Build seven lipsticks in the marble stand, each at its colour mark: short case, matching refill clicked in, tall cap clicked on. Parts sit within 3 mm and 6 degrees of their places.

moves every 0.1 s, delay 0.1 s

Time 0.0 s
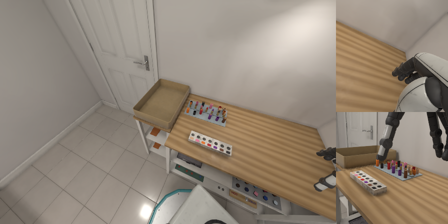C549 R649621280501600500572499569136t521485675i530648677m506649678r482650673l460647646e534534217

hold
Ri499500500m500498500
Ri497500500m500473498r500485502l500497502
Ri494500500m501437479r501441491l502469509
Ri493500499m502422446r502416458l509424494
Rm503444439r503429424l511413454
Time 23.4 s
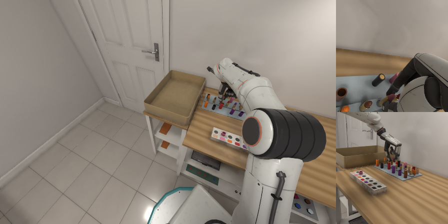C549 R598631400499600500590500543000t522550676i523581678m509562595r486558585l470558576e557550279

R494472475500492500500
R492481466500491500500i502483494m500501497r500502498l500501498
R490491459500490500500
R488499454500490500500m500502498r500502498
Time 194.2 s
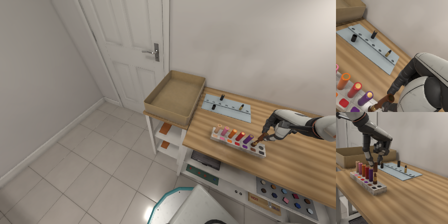C549 R616616318501600503534497594005t522548676i522585678m509564589r485560579l469560572e538531212

hold
Rt501514496i503485495r500501500
R500500499501500500500t501518494i503481493
R499501499502500499500t501519494
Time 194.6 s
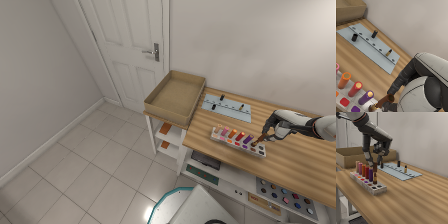C549 R616616318501600502534498594005t522548676i522585678m509564589r486561579l469560572e538531212

R499504499502500499500t501520494i503480493
R499506499
R500509499
R500511499
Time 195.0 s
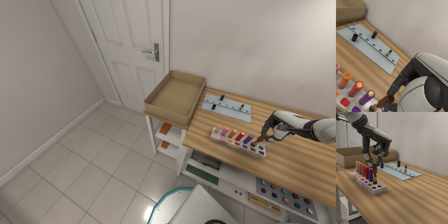C549 R616617318502600504534495594005t521548676i522584678m509564589r486561580l469560572e537531211

R500512499
R500512499
R500511499
R500511499
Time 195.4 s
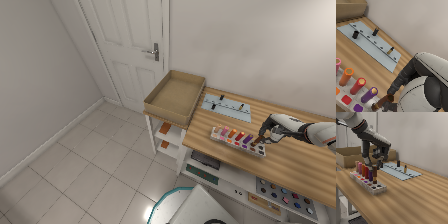C549 R616622318502600504534496594005t521548676i522584678m509564589r486561580l469560572e538531212

R500509500
R500507500
R500505499
R500504499
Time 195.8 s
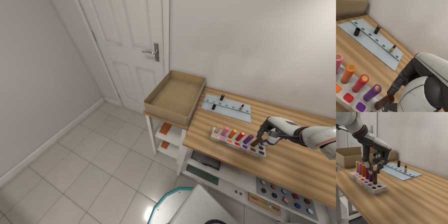C549 R616627318502600504534496594005t521548676i522584678m509564589r486561580l469560572e539530213

R500505499
R500506499
R499506499
hold
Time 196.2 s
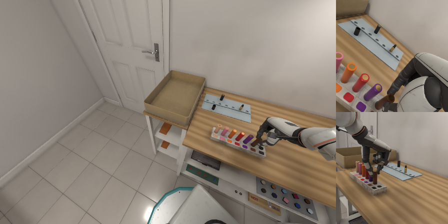C549 R616628318502600505534495594005t521548676i522584678m509564589r486561580l469560572e540530214

hold
R500502499t502517495i503483494
R500499499t501507498i501493498
R500499499t500499500i500501500
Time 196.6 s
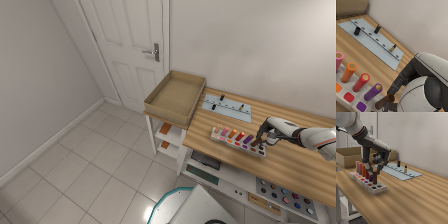C549 R616627318502600504534495594005t521548676i522584678m509564589r486561580l469560572e540530214

hold
Rt500498500i500501500
Rt500498500i500501500
Rt500496500i499504500m500500501r500500501l500500501
Rt500490500i499511500m500500503r500500504l500500504
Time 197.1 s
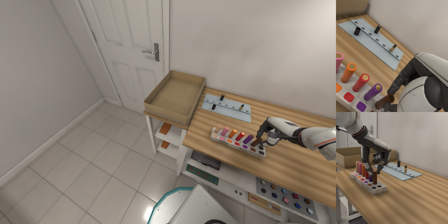C549 R616627318502600504534495594009t521546676i522587678m509564589r486561580l469560572e539530213

Rt500490500m500498510r500499506l501497507
R500500500m500499506r500497510l502496508
Rm499499510l501497506
Rm499500508r500499503l500500502
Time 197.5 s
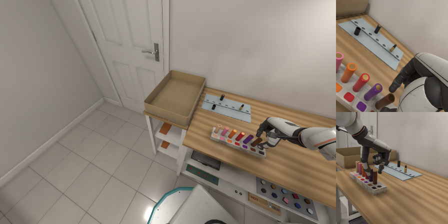C549 R616627318502600504534495594023t521536676i521598678m509562597r486559586l469557579e539530214

Rr500500503l500500503
hold
R500496500m500500502
R500490500r500499502
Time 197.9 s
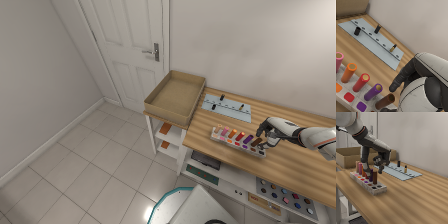C549 R616627318502600504534495594024t521535676i522599678m509562604r486558592l469556583e540530214

R499482502
R497476507
R492477518
R486486532
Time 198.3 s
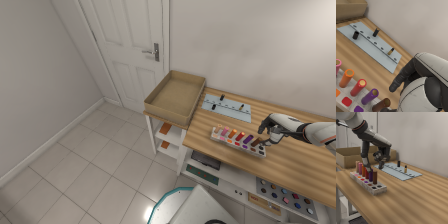C549 R615621319502600504534495594024t521535676i522599678m509561605r486557594l469556584e538531212

R481498541499500501500
R479506546
R479509547500500500500
R478510546
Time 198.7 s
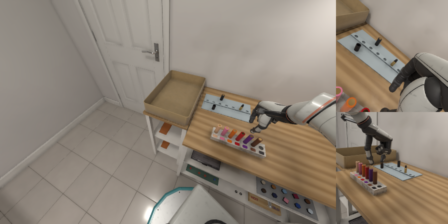C549 R608618336501600502534497594024t521535676i522599678m509561605r486557594l469556584e546530218

R478510547501499500500
R478510547501499501500
R479510546501500501500
R478511547
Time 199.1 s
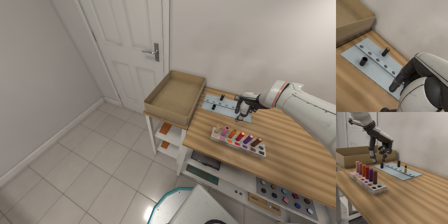C549 R598623356501600501534499594024t521535676i522599678m509561605r486557594l469556584e553530232

R478510547501500500500
R479510547
R481509543501500501500
R482509537501500501500
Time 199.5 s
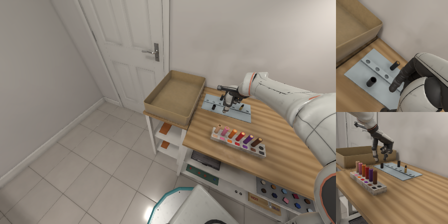C549 R590627374500600500534500594024t521535676i522599678m509561605r486557594l469556584e556534248

R487507528
R492506517
R496503508
R499501502
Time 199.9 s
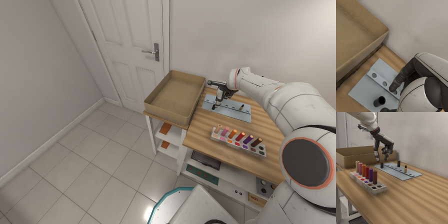C549 R583631390500600499534501594024t521535676i522599678m509561605r486557594l469556584e557538260

hold
hold
hold
hold
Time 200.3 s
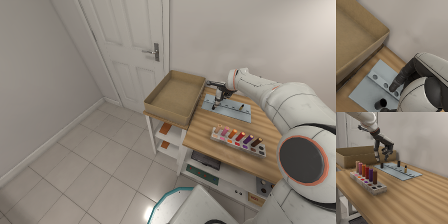C549 R583631391500600500534500594024t521535676i522599678m509561605r486557594l469556584e557538260

hold
R500497498
hold
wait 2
R500504499t501502501i500497500
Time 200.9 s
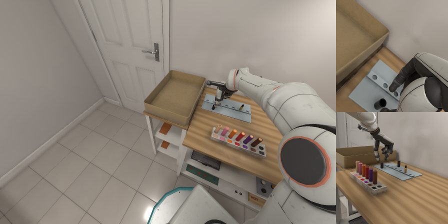C549 R583631390500600501534500594024t521535676i522599678m509561605r486557594l469556584e557538260

R500509499t501504501i500495500
R500514499t500504500i500495500
R500515498t500506500i500494500
R500513498t500506500i500494500
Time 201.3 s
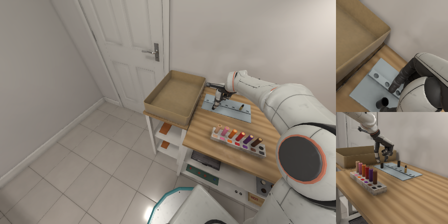C549 R583635391499600500534500594019t522538677i522595678m509561605r486557594l469556584e557539261

R500509498i500494500
Rt500505500i500494500
R500500499t499505500i500494500
Rt499505500i500494500
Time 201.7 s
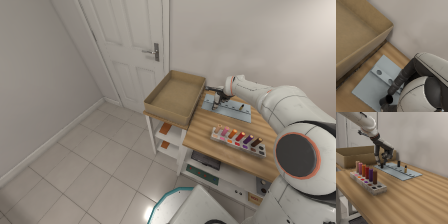C549 R583639390499600500534500594010t522544677i522588679m509562605r486557594l469556584e557539262

Rt500501499i500498499
Rt501505498i501494498m500500499r500500499
Rt502510497i502490497m500500496r500500496l501500497
Rt502514496i502488496l501501496
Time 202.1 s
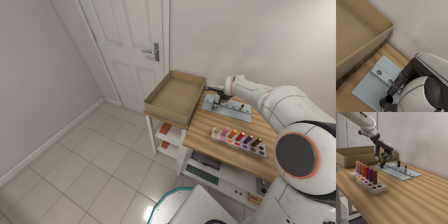C549 R583639390500600500534500594007t521545677i522585678m509562605r486557594l469556584e557539262

Rm500500495r500500496
R500498499i502488496m500500495r500500496l501501496
R500493499r500500496
R501488497m500500496r500501496l501501497
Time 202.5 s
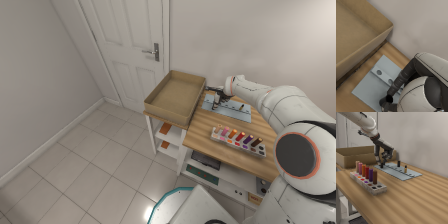C549 R583639390500600500534500594005t521547676i523584678m509562600r486557589l470557580e557539262

R505486489m500500496r500501496l500501497
R511488479
R517487468m500500496r500501496l500501497
R523485458m500500496l500501497
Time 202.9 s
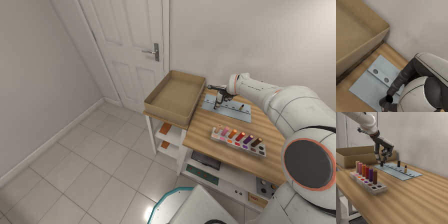C549 R585635386500600501534499594005t521547676i523584678m509562595r486558584l470558576e557537257

R525484453
R525484453m500501497r499502498
R526484453499500500500
R526484452
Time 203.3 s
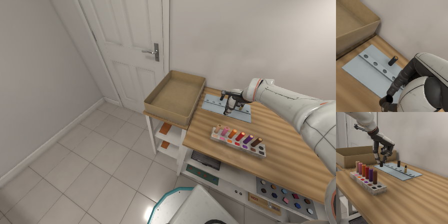C549 R594629370500600502534498594005t521547676i523584678m509562591r486558581l469559573e556532242

R525484453
R526484452499500500500
R526485453
R526484453
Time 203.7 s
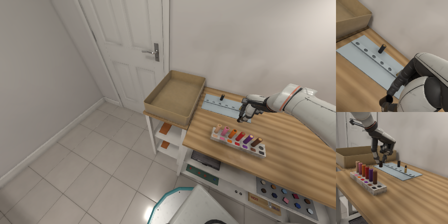C549 R606622348500600503534497594005t521547676i523584678m509564590r486560580l469559573e551530227

R526484454
R526485453499500500500
R522488459
R519493464
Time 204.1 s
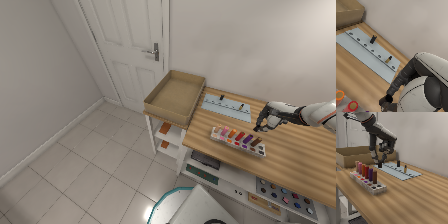C549 R617615328500600503534497594005t521547676i523584678m509564590r486560580l469559573e544530217

R515508473t503513497r500501499
R512524480
R507536488
R503538493
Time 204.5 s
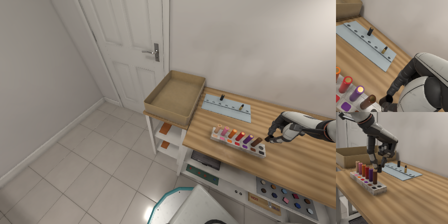C549 R624618316500600503534497594005t522547677i523584678m509564590r486560580l469559573e541530216

R501529497
R500517498500500499500
R500507499
R500502499
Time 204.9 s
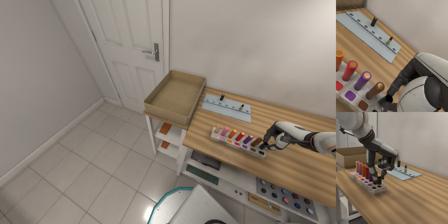C549 R625631314500600502534498594005t522547677i523584678m509564590r486561580l469559572e544530219

hold
hold
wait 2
R500500500
R499500501
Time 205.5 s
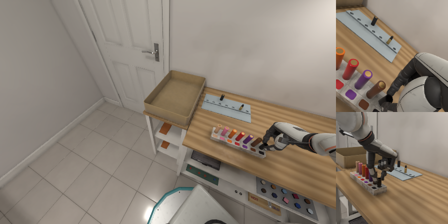C549 R625632314501600502534498594005t522547677i523584678m509564590r486561580l469559572e544530219

hold
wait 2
R501500499
R501501499
R501502499
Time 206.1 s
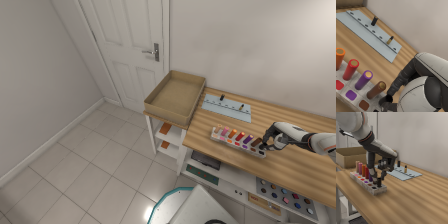C549 R625632314501600502534498594005t522547677i523584678m509564590r486561580l469559572e544530219

R500503499
R500504499
R500505499
R500505499
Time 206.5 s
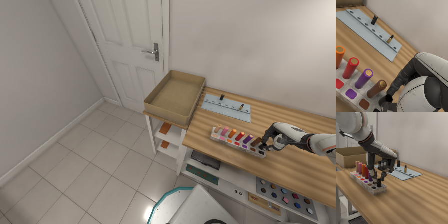C549 R625634314501600502534498594005t522547677i523584678m509564590r486561580l469559572e545530220

R500504499
R500504500
R500504500
R500505499
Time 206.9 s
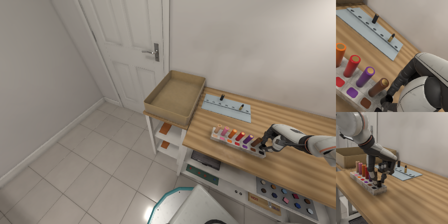C549 R625636314501600502534498594005t522547677i523584678m509564590r486561580l469559572e546530220

R500505499
R500504499
hold
hold
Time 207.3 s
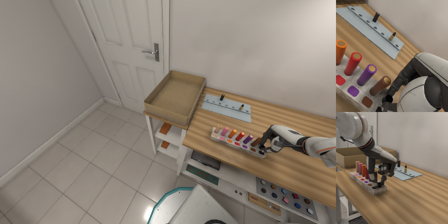C549 R625638314501600502534498594005t522547677i523584678m509564590r486561580l469559572e546530221

Rt502510497i501491497
R499499500t500503499i500497499
Rt500499500i500501500
Rt500499500i500501500
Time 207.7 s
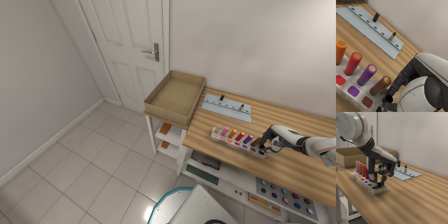C549 R625638314501600502534498594006t522547677i523585678m509564590r486561580l469559572e546530221

R500499499t500498500i500502500
Rt500498500i500502500
Rt500494500i499506500m500499502r500499502l500499502
Rt500490500i499511500m500499507r500496504l500499504
